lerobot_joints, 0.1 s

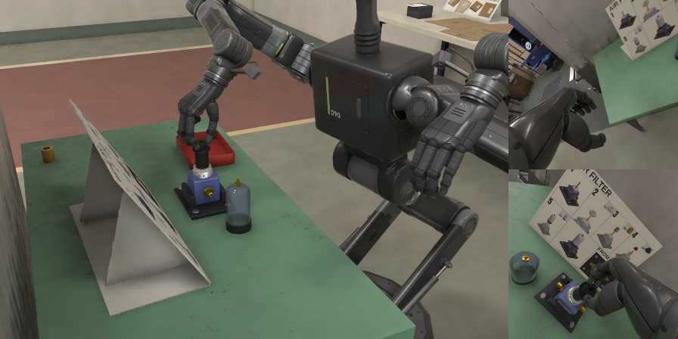R joints 137 29 -112 113 -97 69 -98, 498 -67 159, 0 -1 -100, 100 4 0, 20, tips 16 29 124, 23 64 125, 6 63 125, -10 42 56, -22 42 51. L joints 18 80 44 115 89 -107 20, 350 457 242, 0 0 -100, -100 0 0, 52, tips 15 -13 124, 21 -80 125, 4 -80 125, -12 -81 122, -28 -83 109. Torso joints 185. Base. Camera 1032 918 652, -51 -73 -45, -82 57 0
{"right_j1.pos": 137.3, "right_j2.pos": 29.2, "right_j3.pos": -112.0, "right_j4.pos": 112.7, "right_j5.pos": -97.4, "right_j6.pos": 68.8, "right_j7.pos": -97.5, "right_grip.pos": 21, "right_thumb_x.pos": 15.9, "right_thumb_y.pos": 28.8, "right_thumb_z.pos": 123.8, "right_index_x.pos": 23.4, "right_index_y.pos": 64.3, "right_index_z.pos": 125.2, "right_middle_x.pos": 6.1, "right_middle_y.pos": 63.2, "right_middle_z.pos": 125.2, "right_ring_x.pos": -10.3, "right_ring_y.pos": 42.0, "right_ring_z.pos": 56.0, "right_little_x.pos": -21.9, "right_little_y.pos": 41.7, "right_little_z.pos": 50.8, "left_j1.pos": 18.2, "left_j2.pos": 80.5, "left_j3.pos": 43.7, "left_j4.pos": 115.3, "left_j5.pos": 88.9, "left_j6.pos": -107.4, "left_j7.pos": 19.5, "left_grip.pos": 54, "left_thumb_x.pos": 14.9, "left_thumb_y.pos": -13.4, "left_thumb_z.pos": 124.2, "left_index_x.pos": 20.9, "left_index_y.pos": -80.3, "left_index_z.pos": 125.4, "left_middle_x.pos": 4.1, "left_middle_y.pos": -80.2, "left_middle_z.pos": 125.2, "left_ring_x.pos": -12.4, "left_ring_y.pos": -81.2, "left_ring_z.pos": 121.6, "left_little_x.pos": -27.5, "left_little_y.pos": -83.0, "left_little_z.pos": 109.3, "t1.pos": 184.8, "forward.pos": 0.0, "left.pos": 0.0, "turn_left.pos": 0.0}

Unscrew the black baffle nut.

{"right_j1.pos": 133.2, "right_j2.pos": 37.3, "right_j3.pos": -108.7, "right_j4.pos": 112.1, "right_j5.pos": -92.1, "right_j6.pos": 56.6, "right_j7.pos": -129.4, "right_grip.pos": 5, "right_thumb_x.pos": 14.9, "right_thumb_y.pos": 37.8, "right_thumb_z.pos": 121.8, "right_index_x.pos": 22.5, "right_index_y.pos": 59.3, "right_index_z.pos": 124.2, "right_middle_x.pos": 6.0, "right_middle_y.pos": 57.5, "right_middle_z.pos": 123.1, "right_ring_x.pos": -10.1, "right_ring_y.pos": 43.3, "right_ring_z.pos": 55.6, "right_little_x.pos": -21.3, "right_little_y.pos": 41.3, "right_little_z.pos": 51.2, "left_j1.pos": 18.3, "left_j2.pos": 80.5, "left_j3.pos": 43.8, "left_j4.pos": 115.2, "left_j5.pos": 88.9, "left_j6.pos": -107.6, "left_j7.pos": 19.4, "left_grip.pos": 54, "left_thumb_x.pos": 15.4, "left_thumb_y.pos": -13.0, "left_thumb_z.pos": 124.2, "left_index_x.pos": 20.9, "left_index_y.pos": -80.5, "left_index_z.pos": 125.4, "left_middle_x.pos": 4.1, "left_middle_y.pos": -79.8, "left_middle_z.pos": 125.4, "left_ring_x.pos": -12.4, "left_ring_y.pos": -80.4, "left_ring_z.pos": 121.6, "left_little_x.pos": -27.6, "left_little_y.pos": -83.0, "left_little_z.pos": 109.3, "t1.pos": 183.8, "forward.pos": 0.0, "left.pos": 0.1, "turn_left.pos": 0.0}
